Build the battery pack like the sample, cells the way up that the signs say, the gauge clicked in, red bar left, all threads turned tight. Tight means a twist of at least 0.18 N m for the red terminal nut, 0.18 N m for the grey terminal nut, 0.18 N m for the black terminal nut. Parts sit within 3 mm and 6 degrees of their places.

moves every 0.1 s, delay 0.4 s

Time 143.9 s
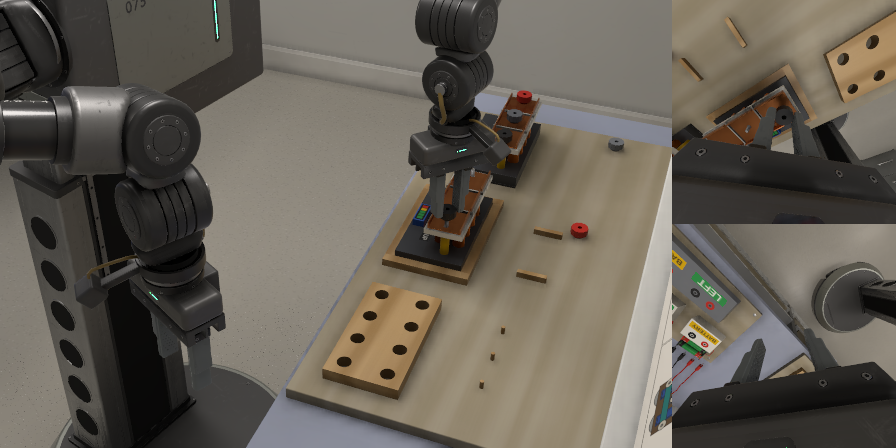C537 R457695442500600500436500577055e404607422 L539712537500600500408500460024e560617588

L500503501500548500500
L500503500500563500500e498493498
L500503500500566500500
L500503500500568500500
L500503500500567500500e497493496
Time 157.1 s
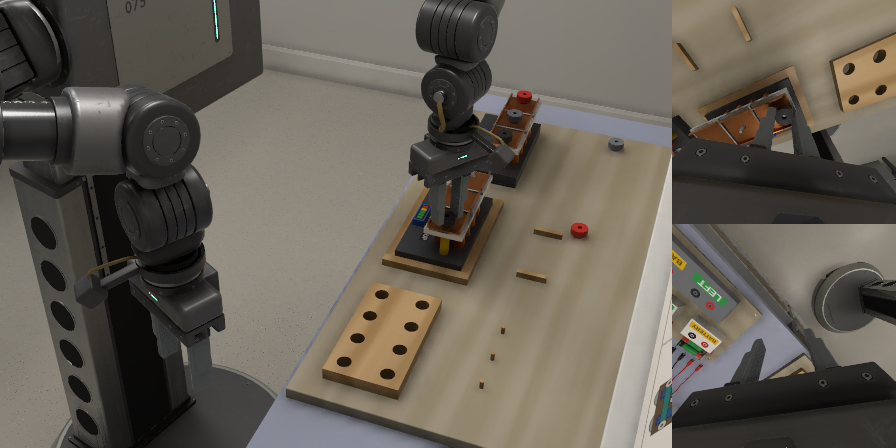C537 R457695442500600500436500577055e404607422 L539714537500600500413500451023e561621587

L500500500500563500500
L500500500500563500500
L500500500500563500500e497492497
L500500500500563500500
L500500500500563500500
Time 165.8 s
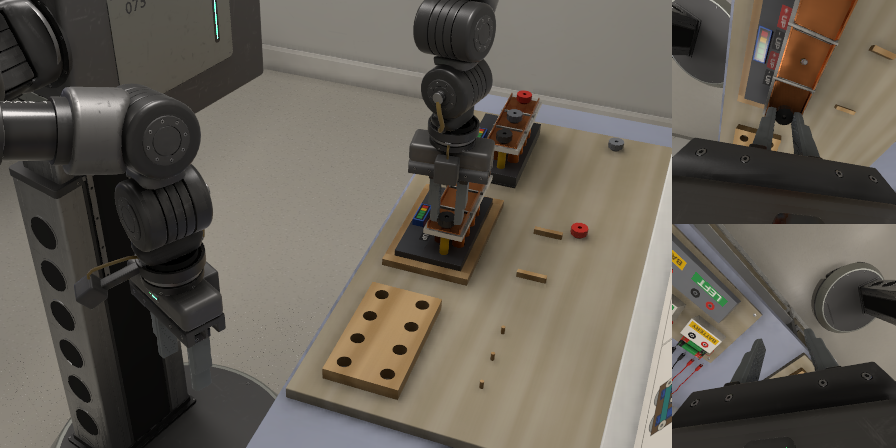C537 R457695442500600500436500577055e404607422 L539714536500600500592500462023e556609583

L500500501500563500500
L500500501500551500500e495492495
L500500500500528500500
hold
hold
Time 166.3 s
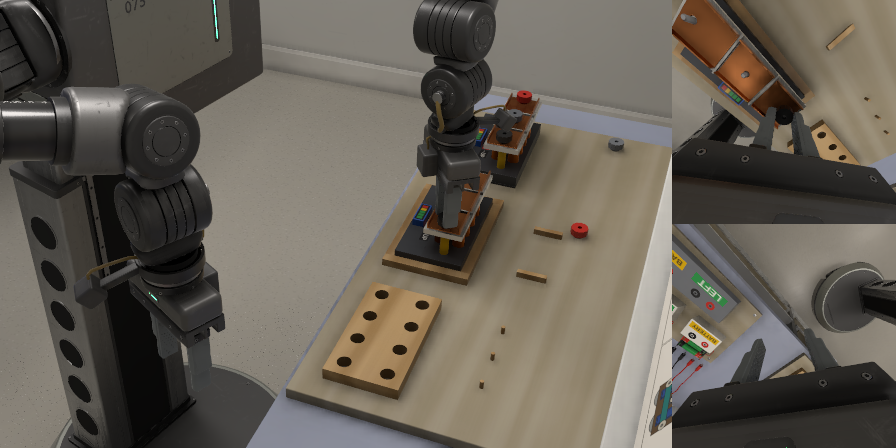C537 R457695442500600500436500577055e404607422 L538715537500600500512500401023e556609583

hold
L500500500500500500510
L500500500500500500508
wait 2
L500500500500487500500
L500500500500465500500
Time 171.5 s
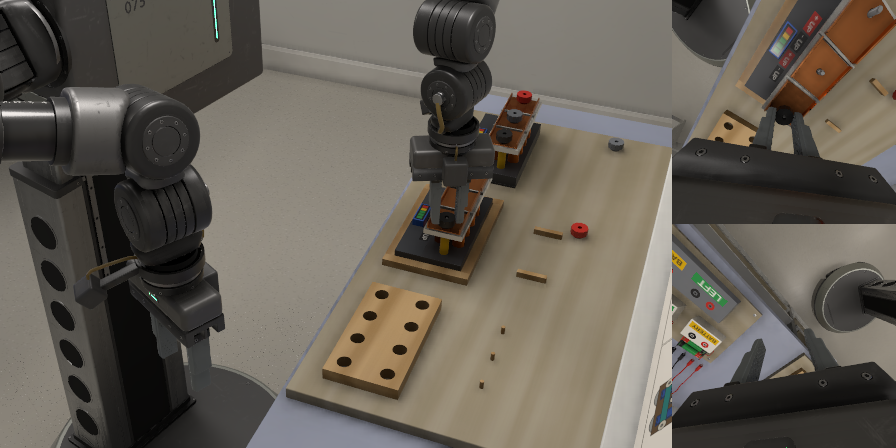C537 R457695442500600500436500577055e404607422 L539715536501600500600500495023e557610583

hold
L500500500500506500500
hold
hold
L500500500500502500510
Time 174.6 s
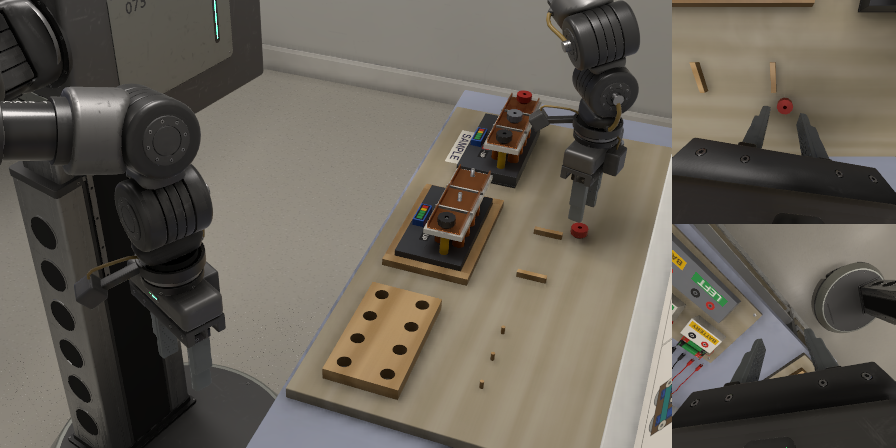C537 R457695442500600500436500577055e404607422 L593724553500600500557500582038e565629602

L500506500
L499512500500499500500
L499514500
L500511500500499500480
L500507500
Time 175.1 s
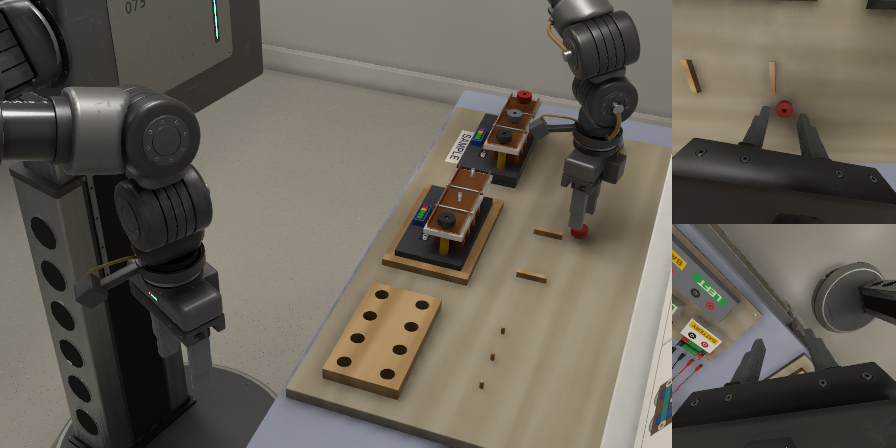C537 R457695442500600500436500577055e404607422 L593727553500600500556500583038e565631601

hold
L499501500
hold
L499501500500500500492
hold
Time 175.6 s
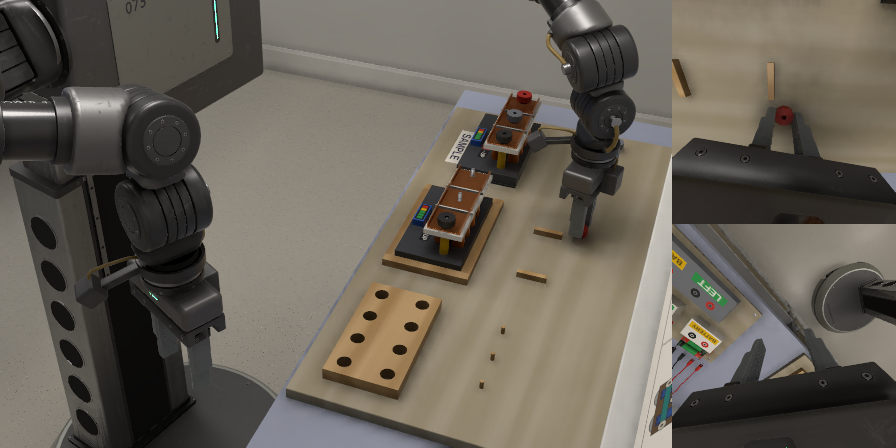C537 R457695442500600500436500577055e404607422 L592732553500600500555500583024e565635601

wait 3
L497489501500496500500
L494477502500490500500
L488470504500476500500
L481474508500463500500e501488520
L476479510500452500500e501492523
L474483511500448500500e500489520
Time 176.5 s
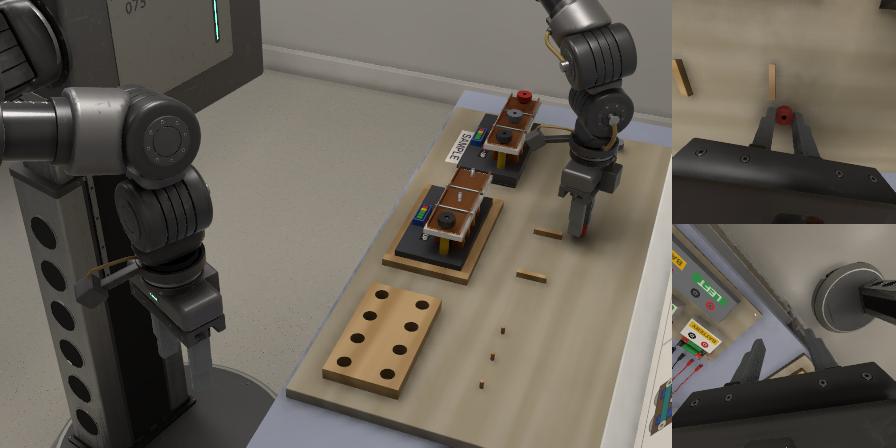C537 R458695442500600500436499577055e404607422 L592730553500600500552500585024e565634601

L474485510500447501500e499488517
L473486510500446501500e498483514
L472486510500446501500e498487514
L472485510500445500500e498486513
L473486511500445500500e497487513
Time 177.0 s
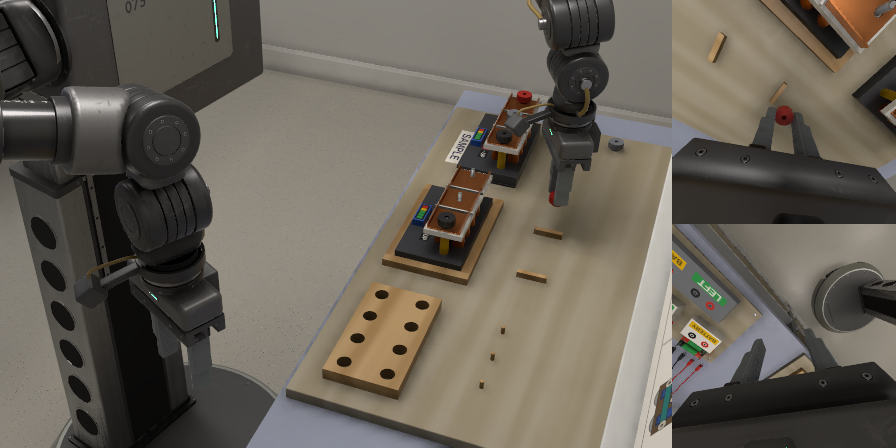C537 R457695442500600500436499577055e404607422 L582719557501600500487500599024e566628611

L474486510500446500500e497487511
L473487511500446501500e496485510
L473485510500446501500e497488511
L473486510500446501500e497490510
L474487510500447500500e496486508
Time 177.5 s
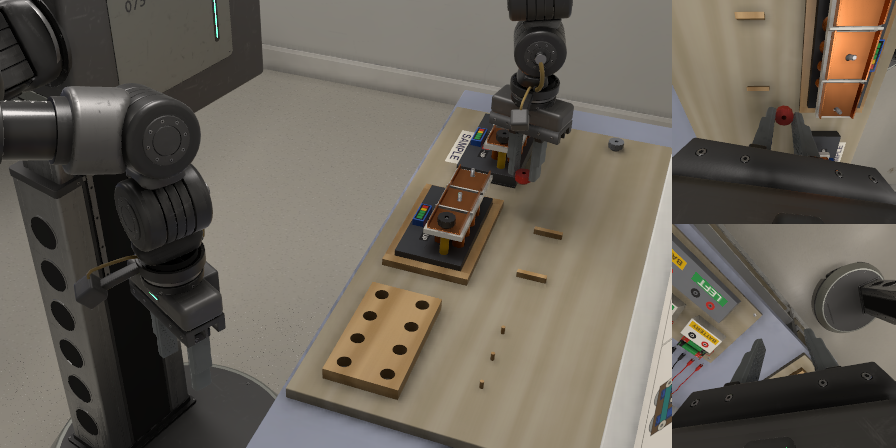C537 R457695442500600500436500577055e404607422 L569712562501600500414501551024e565621618

L477491509500454500500e496486504
L481497507500463501500e498493504
L488505504500476501500e500502500
L495511502500487501500
L498511501500495500500
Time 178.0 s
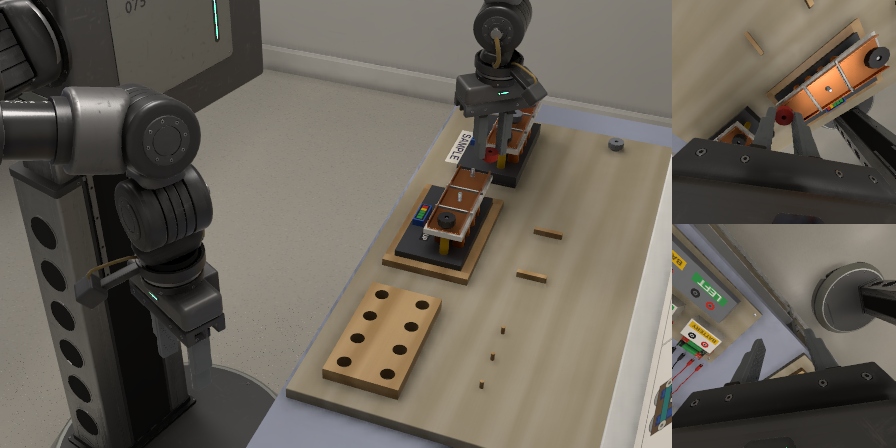C537 R457695442500600500436499577055e404607422 L556706568501600500406501465024e563615623

L499508500
L500505500
L500504500
hold
hold
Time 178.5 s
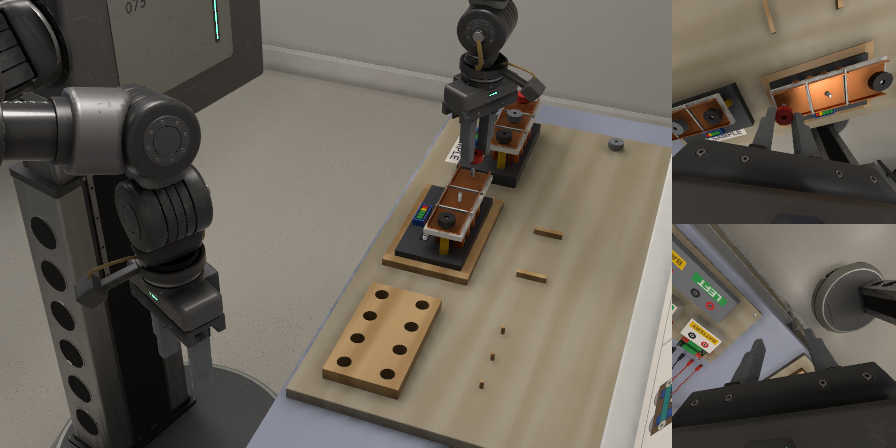C537 R458695442500600500436499577055e404607422 L552709569500600500421500439024e563615624

hold
L500501500
L499503500
L499505500
L500506500
L500508500
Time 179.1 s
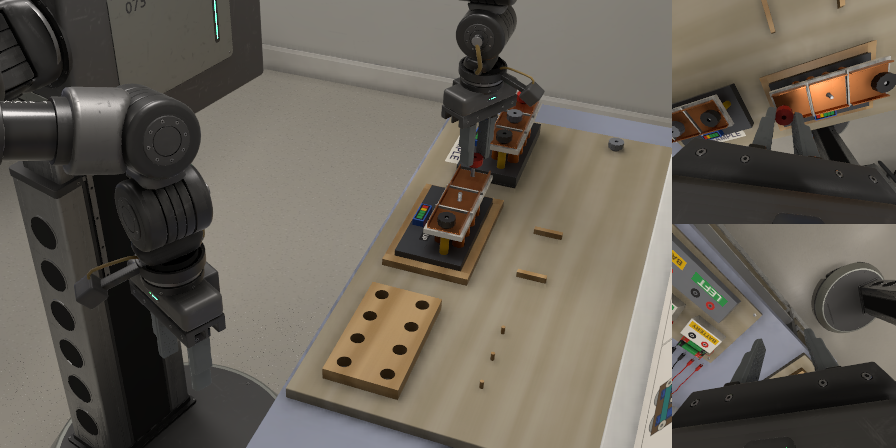C537 R457695442500600500436500577055e404607422 L552710569500600500421500439024e564616623

L500508500500504500500
L500506500500525500500
L500503500500548500500e500498498
L500501500500562500500
L500501500500566500500
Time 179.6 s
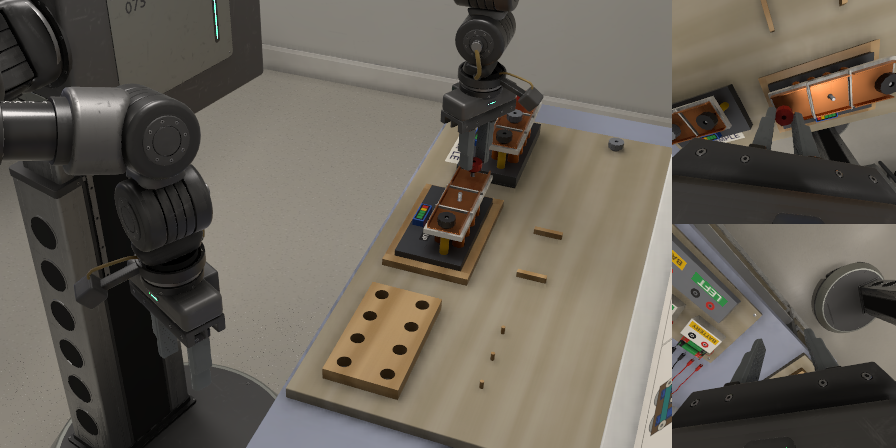C537 R457695442500600500436500577055e404607422 L552712569500600500421500439024e564618623

L500501500500567500500e499497498
L500501500500567500500
L500501500500567500500
L500501500500567500500e500498499
L500501500500568500500
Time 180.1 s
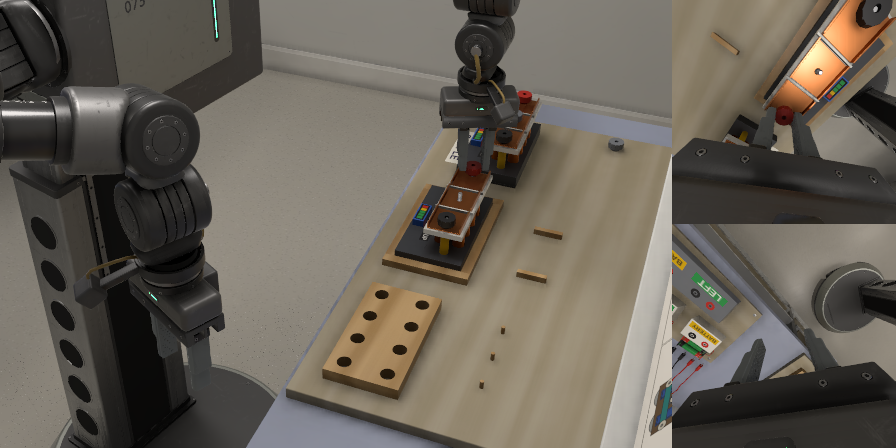C537 R457695442500600500436500577055e404607422 L552714569500600500400500508024e564618622

L500501500500567500500
L500501500500566500500e499497498
L500501500500566500500
L500501500500567500500
L500501500500567500504e499497497
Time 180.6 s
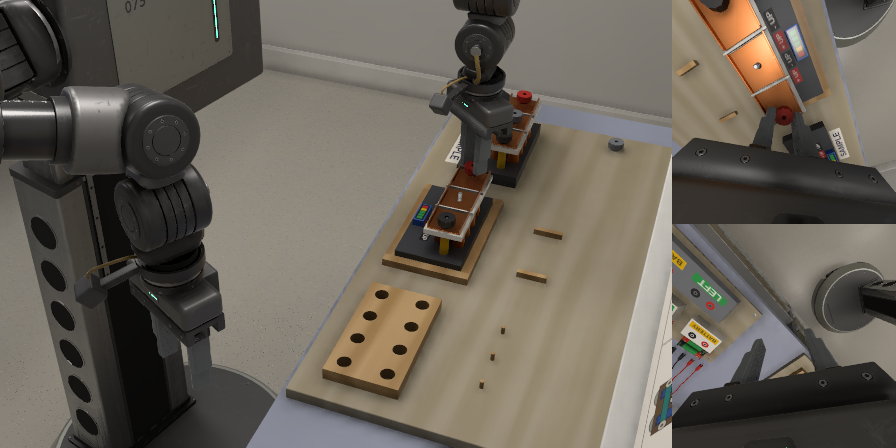C537 R457695442500600500436500577055e404607422 L552714569500600500464500593024e564616622

L500501500500567500500e501504501
L500501500500567500500
L500501500500567500500
L500501500500567500500
L500501500500567500500
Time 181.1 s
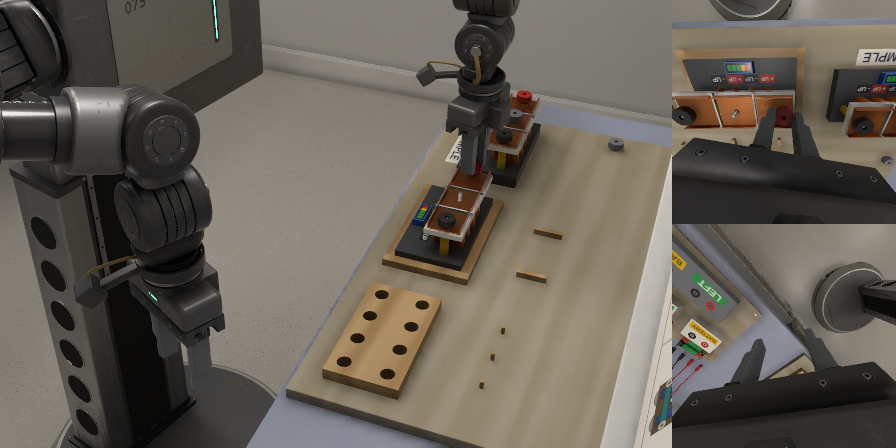C537 R457695442500600500436500577055e404607422 L552714569500600500568500574023e564615621

L500501500500567500500e499497498
L500501500500567500500
L500501500500567500500
L500501500500566500500e499497497
L500501500500563500500
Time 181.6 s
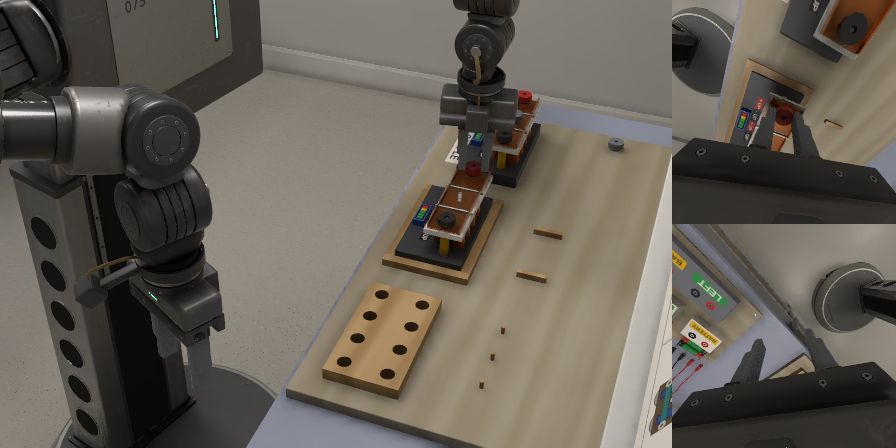C537 R457695442500600500436500577055e404607422 L552714569500600500596500471023e564617622

L500501500500542500500
L500501500500519500500
hold
hold
hold
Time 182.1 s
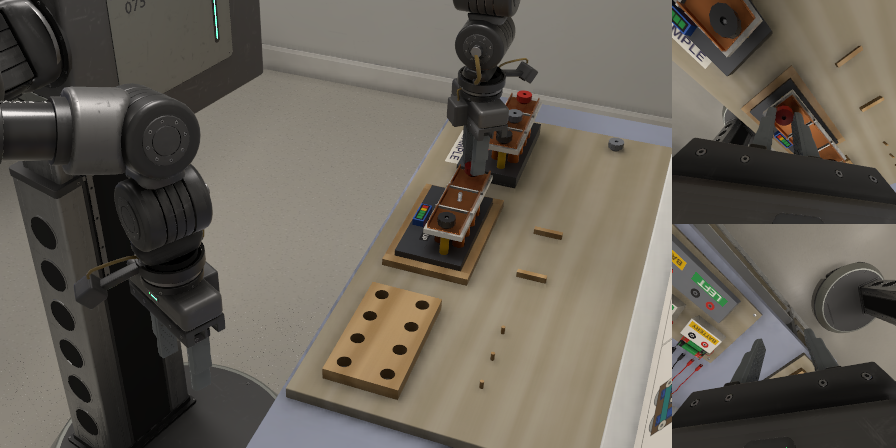C537 R457695442500600500436500577055e404607422 L552714569500600500517500402023e563615621

L500501500500499500510
L500501500500499500508
hold
hold
hold
hold
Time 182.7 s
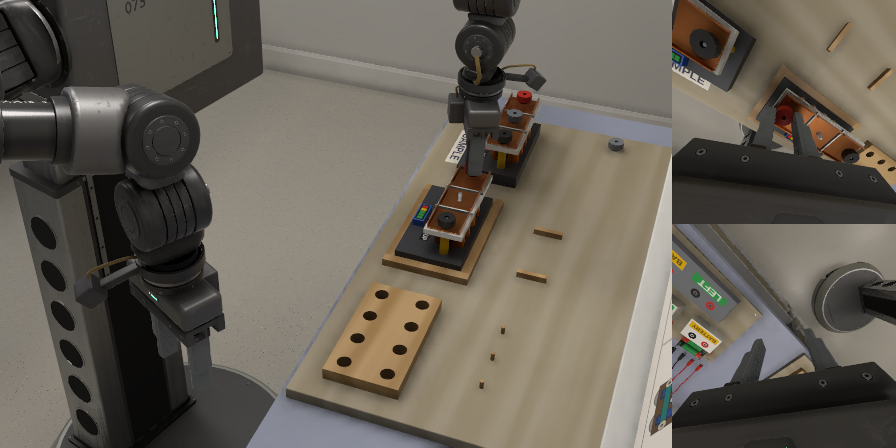C537 R457695442500600500436500577055e404607422 L552714569500600500501500400023e563615621

L500499500500487500500
L500499500500465500500
L500499500500447500500e500500501
L500500500500439500500
L500499500500437500500
L500500500500436500500
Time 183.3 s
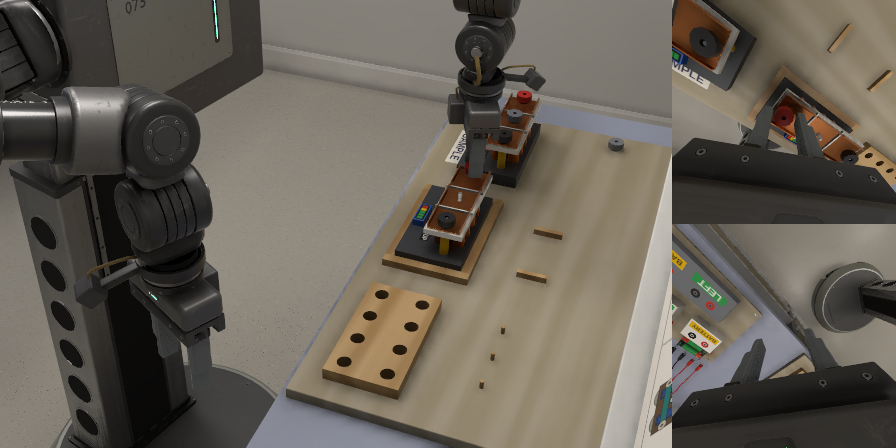C537 R457695442500600500436500577055e404607422 L552714569500600500506500400031e563615621

L500500500500436499500e500500499
L500500501500437500500
L500499500500437500500
L500500500500437500500
L500500500500437500500e500501499
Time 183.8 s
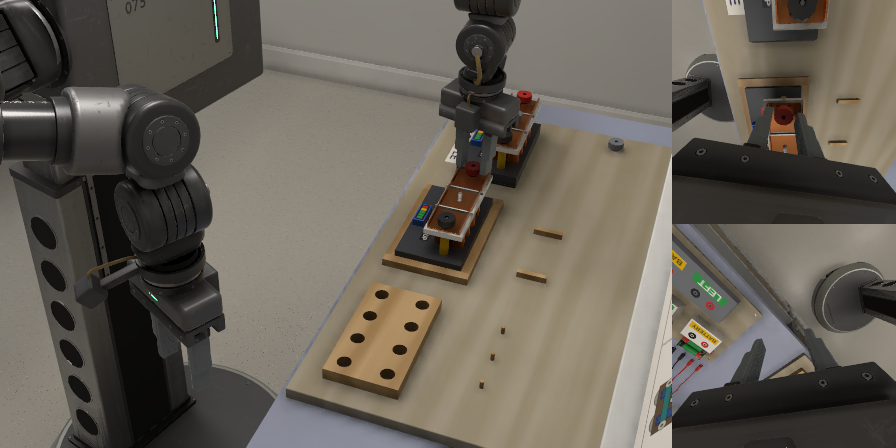C537 R457695442500600500436500577055e404607422 L552714569500600500586500449031e564616622

L500500501500437500500
L500500500500437500500
L499500500500436500500
L500500500501437500500
L500500500500437500500e500501499
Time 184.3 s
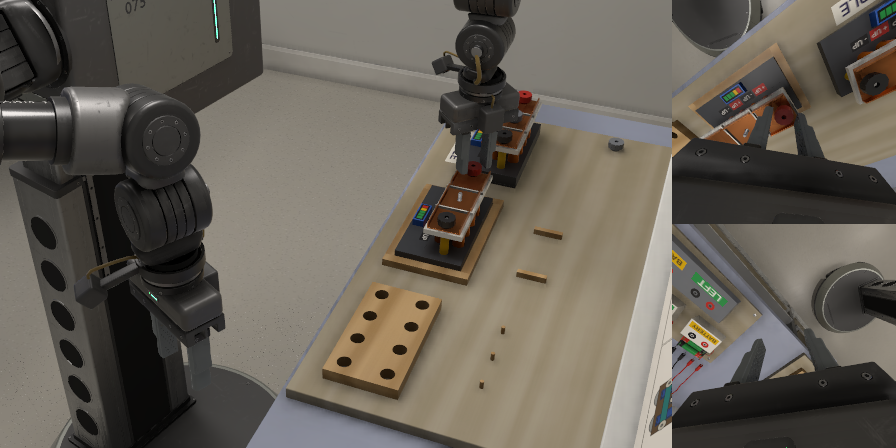C537 R457695442500600500436500577055e404607422 L552714569500600500587500549031e564617622

L500500500500436500500
L500500500500436500500
L499500501500437500500e500502500
L500500501500437500500
L500499500500437500500
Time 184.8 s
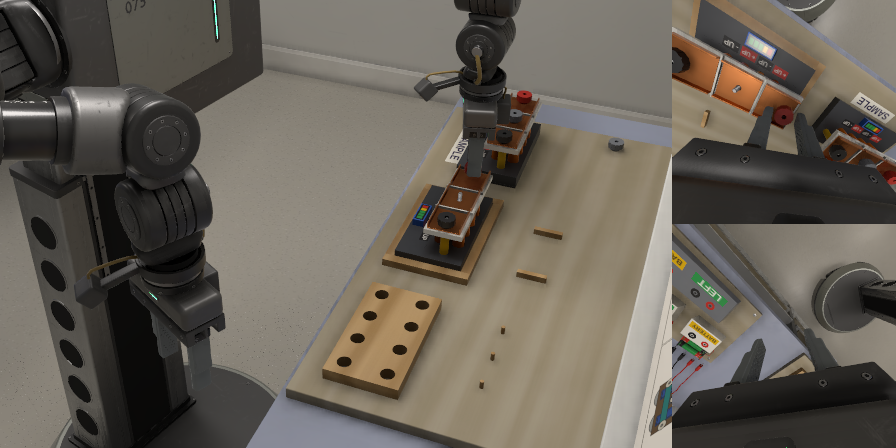C537 R457695442500600500436500577055e404607422 L552714569500600500500500600031e564619622

L500500500500437500500
L500500500500436500500e500501499
L500500500500436500500
L500500500500437500500
L499500500500437500500
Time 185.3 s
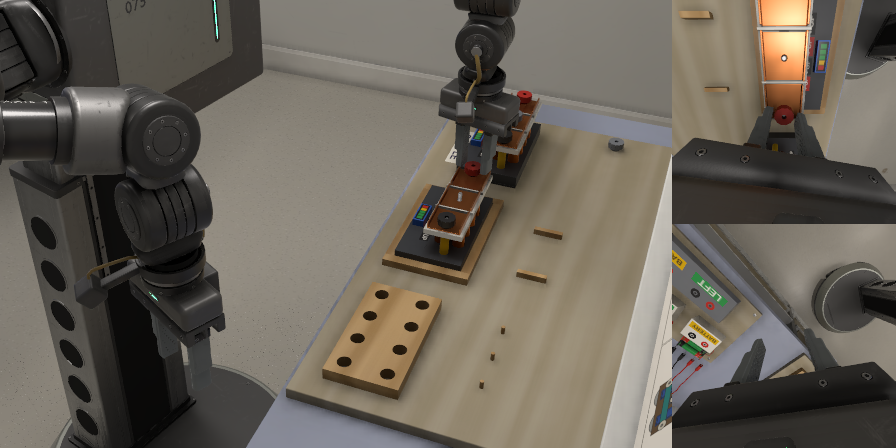C537 R457695442500600500436500577055e404607422 L552714569500600500413500549031e564620623

L500500500500449500487e500501499
L500500500500472500500
hold
hold
L500500500500513500500
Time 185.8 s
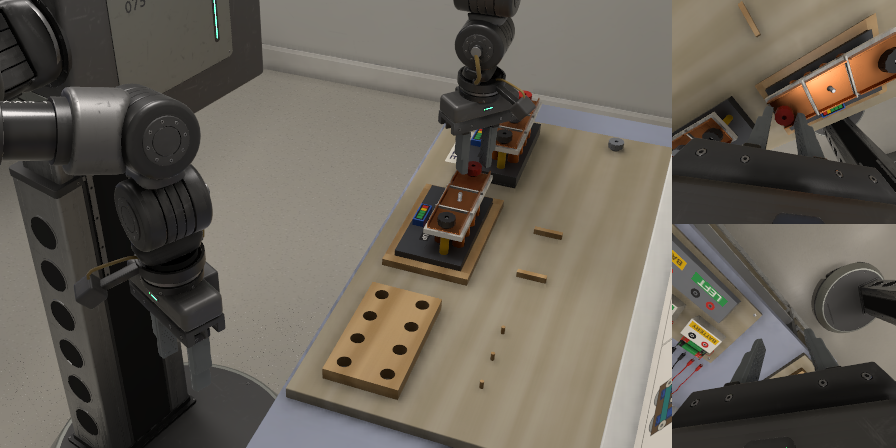C537 R457695442500600500436500577055e404607422 L552714569500600500415500448031e565622623

L500500500500535500493
L500500500500554500504e499496498
L500500500500561500500
L500500500500563500500
L500500500500563500500
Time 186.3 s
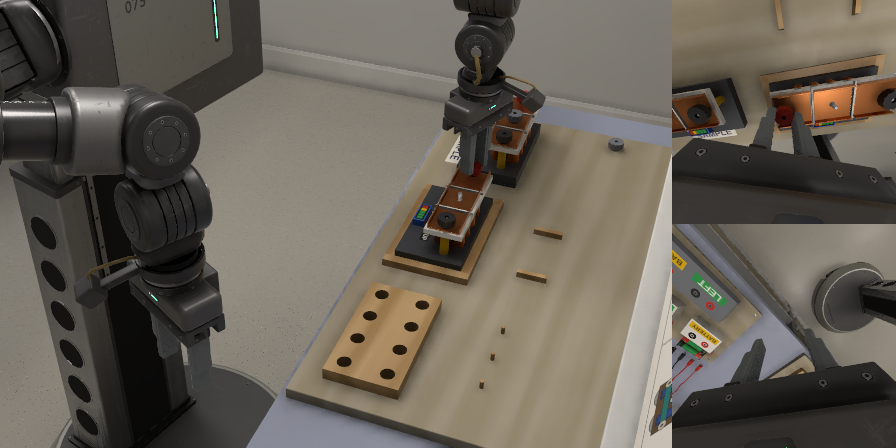C537 R457695442500600500436500577055e404607422 L552714569500600500427500432023e565621623

L500500500500564500500e500497500
L500500500500564500500
L500500500500563500500
L500500500500563500500e499496498
L500500500500563500500
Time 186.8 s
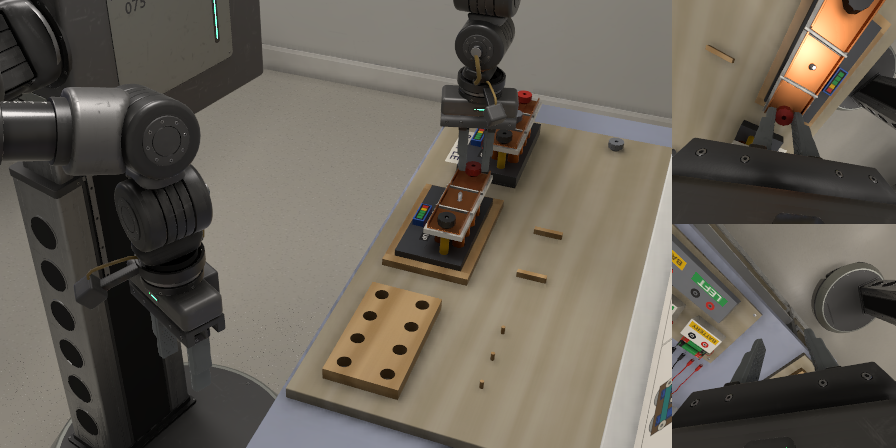C537 R457695442500600500436499577055e404607422 L552714569500600500402500522023e564621623

L500500500500564500500
L500500500500563500500
L500500500500563500500e499495497
L500500500500563500500
L500500500500563500500
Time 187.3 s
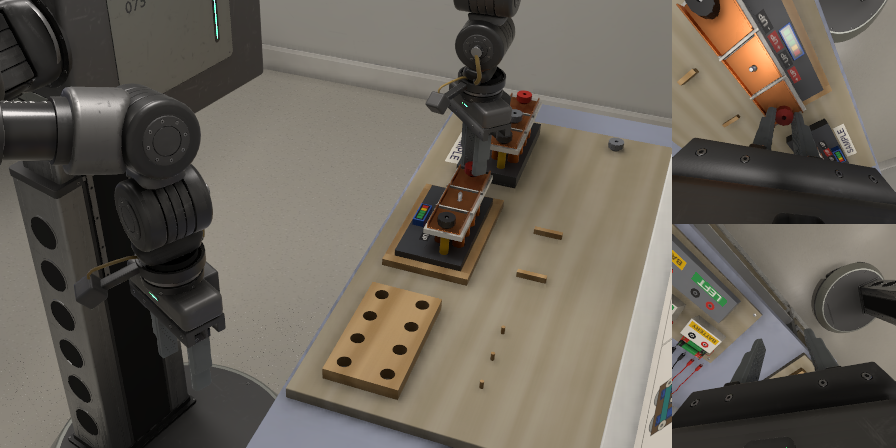C537 R457695442500600500436500577055e404607422 L552714569500600500472500596023e564619622

L500500500500563500500
L500500500500563500500e499496497
L500500500500564500500
L500500500500563500500
L500500500500563500500
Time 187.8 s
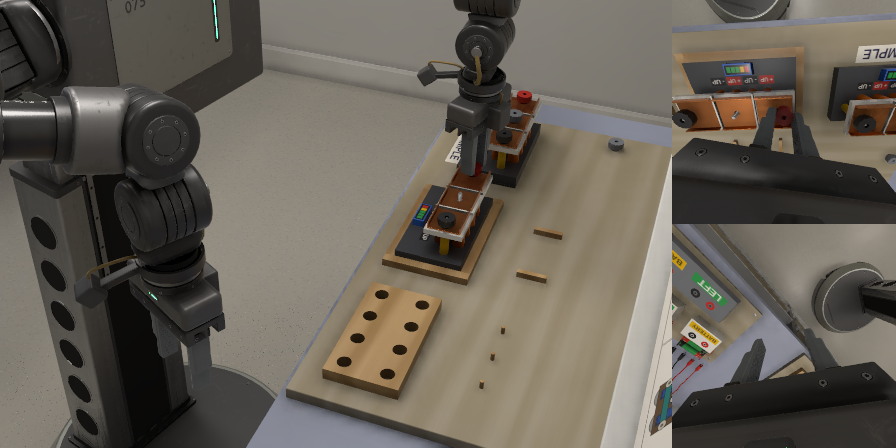C537 R457695442500600500436500577055e404607422 L552714569500600500570500572023e564618622

L500500500500563500500e499496497
L500500500500563500500
L500500500500563500500
L500500500500563500500
L500500500500564500500e499496498
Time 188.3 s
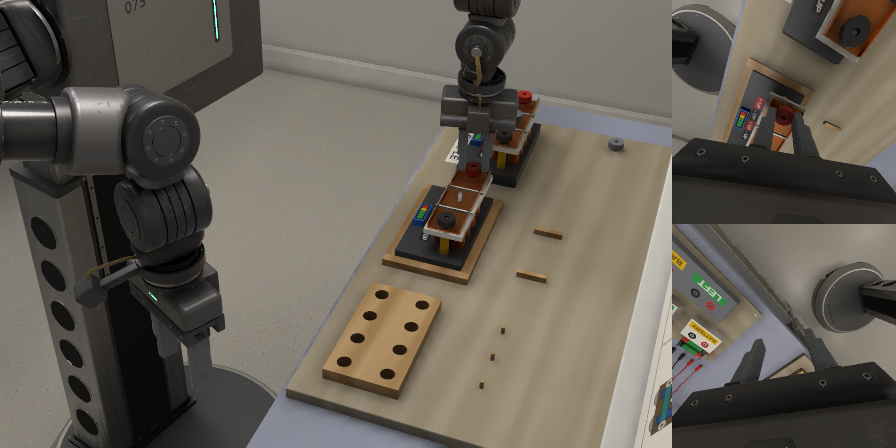C537 R457695442500600500436500577055e404607422 L552714569500600500597500475023e564617621

L500500500500551500500
L500500500500528500500
hold
hold
L500500500500500500500
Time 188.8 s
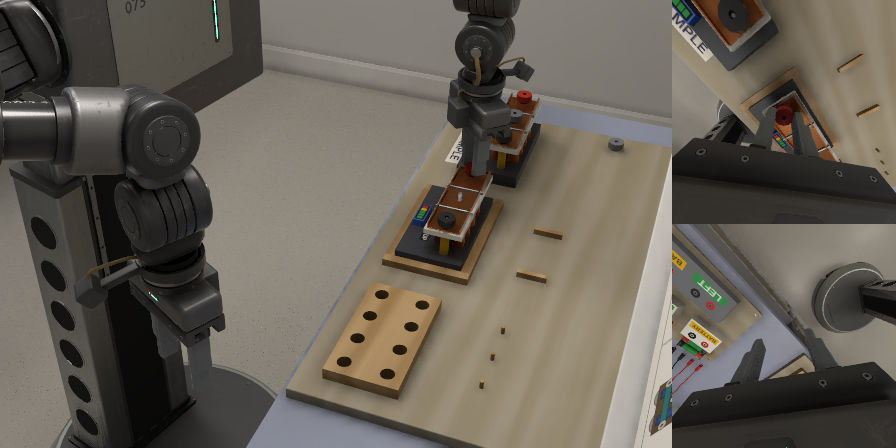C537 R457695442500600500436500577055e404607422 L552714569500600500525500403023e564615621

L500500500500500500510
L500500500500500500508
hold
hold
L500500500500496500500
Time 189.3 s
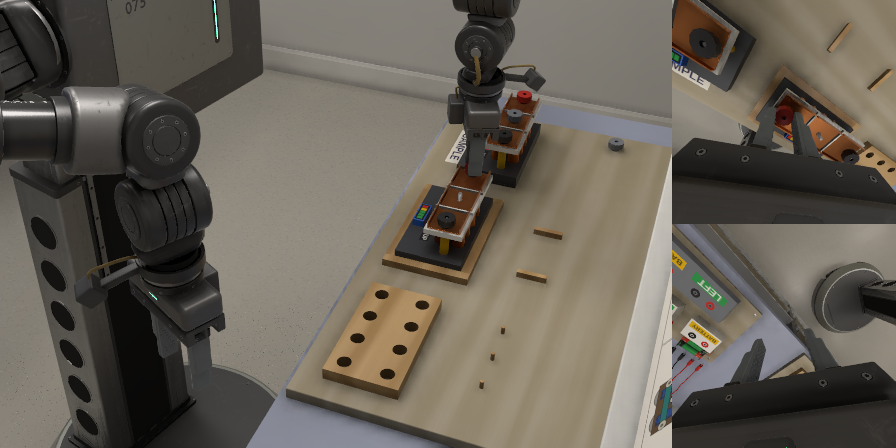C537 R457695442500600500436500577055e404607422 L552714569500600500501500400023e563615621

L500500500500477500500
L500500500500455500500
L500500500500440500500e501501502
L500499500500437500500
L500499500500437500500
L500500500500437500500e500502501
